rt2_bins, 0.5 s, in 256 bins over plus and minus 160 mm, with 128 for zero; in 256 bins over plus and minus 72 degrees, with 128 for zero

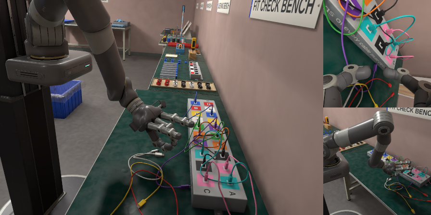R 588 -114 845, 80 -25 -55, 38 -51 77, 23, tips 0 -24 158, 30 125 157, 0 22 160, -30 125 157. Base. Camera 689 -799 1280, -20 90 -39, 97 24 6

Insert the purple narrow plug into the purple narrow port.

0 142 80 103 190 124 106 217 128 128 128 128 128 128 128 128 128 128 128 128 128 128 128
